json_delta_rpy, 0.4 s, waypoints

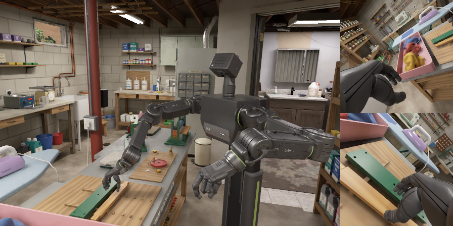R 654 -113 81, 0 0 -100, 71 -70 0, 45, tips 13 11 104, 18 68 105, 3 68 105, -10 69 102, -24 71 91. L 544 432 303, 14 -12 -98, -93 32 -17, 23, tips 13 -22 104, 20 -57 106, 6 -57 105, -8 -34 55, -18 -33 50. Base. Camera 950 907 667, -50 -84 -20, -86 51 2

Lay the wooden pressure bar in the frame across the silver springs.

{"right": {"position": {"x": -5.3, "y": 3.1, "z": -51.2}, "rotation": {"roll": -0.1, "pitch": 0.1, "yaw": -0.5}, "thumb": {"thumb_x": 0.1, "thumb_y": 0.0, "thumb_z": 0.5}, "index": {"index_x": -0.1, "index_y": 0.4, "index_z": 0.1}, "middle": {"middle_x": 0.0, "middle_y": -0.1, "middle_z": -0.1}, "ring": {"ring_x": 0.0, "ring_y": 0.6, "ring_z": 0.0}, "little": {"little_x": 0.5, "little_y": 0.5, "little_z": 0.3}}, "left": {"thumb": {"thumb_x": -0.4, "thumb_y": 0.0, "thumb_z": 0.0}, "index": {"index_x": 0.0, "index_y": 0.1, "index_z": 0.0}, "middle": {"middle_x": 0.0, "middle_y": 0.4, "middle_z": 0.0}, "ring": {"ring_x": -0.1, "ring_y": 0.0, "ring_z": -0.3}, "little": {"little_x": 0.2, "little_y": 0.0, "little_z": 0.1}}}
